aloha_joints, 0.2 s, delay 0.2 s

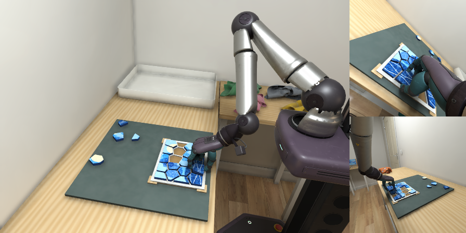R joints 40 66 47 141 18 -60 -54, 401 70 40, 12 1 -99, 98 14 12, 24, tips 15 19 124, 15 73 125, 6 43 68, -10 41 60, -21 40 55. Torso joints 723. Base. Camera 401 736 659, 12 -84 -53, -98 -18 5
[0.699, 1.151, 0.813, 2.459, 0.306, -1.049, -0.948, 0.25, 0.015, 0.019, 0.124, 0.015, 0.073, 0.125, 0.006, 0.043, 0.068, -0.010, 0.041, 0.060, -0.021, 0.040, 0.055, 0.723, 0.000, 0.000, 0.000]

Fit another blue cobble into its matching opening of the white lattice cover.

[0.703, 1.151, 0.809, 2.458, 0.297, -1.040, -0.951, 0.26, 0.015, 0.018, 0.124, 0.015, 0.074, 0.126, 0.006, 0.043, 0.068, -0.010, 0.042, 0.060, -0.021, 0.040, 0.054, 0.723, 0.000, 0.000, 0.000]
